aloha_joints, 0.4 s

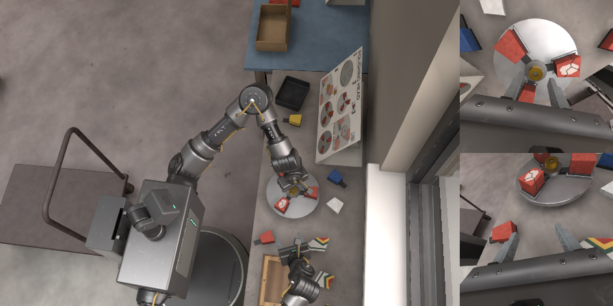R joints 68 6 -63 81 -74 9 -135, 467 121 56, -31 70 -64, 92 40 0, 74. L joints -47 143 37 121 -53 17 -67, 457 316 108, 0 0 -100, -79 -62 0, 48. Torso joints 649. Camera 535 -267 1799, -19 37 -91, 97 18 -13
[-0.813, 2.503, 0.653, 2.120, -0.933, 0.303, -1.173, 0.43, 1.179, 0.099, -1.096, 1.418, -1.289, 0.151, -2.351, 0.67, 0.649]

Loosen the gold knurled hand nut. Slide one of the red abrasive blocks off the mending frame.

[-0.832, 2.483, 0.697, 2.121, -0.974, 0.299, -1.354, 0.43, 1.195, 0.121, -1.129, 1.499, -1.277, 0.144, -2.292, 0.67, 0.649]
